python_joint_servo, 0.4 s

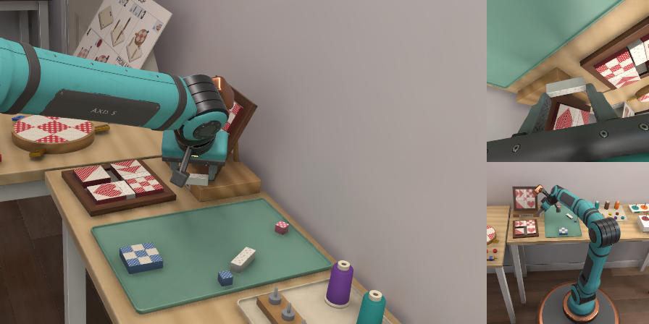R joints -39 -11 119 35 50 -64, 435 429 76, 5 60 -80, -100 8 0, 56. Camera 366 -694 635, 13 90 -43, 99 -10 9
arm.servo_j([-0.683, -0.191, 2.077, 0.603, 0.873, -1.109])
arm.gripper.move(0.056)

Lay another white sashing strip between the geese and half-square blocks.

arm.servo_j([-0.969, -0.260, 2.108, 0.083, 0.730, -0.144])
arm.gripper.move(0.052)
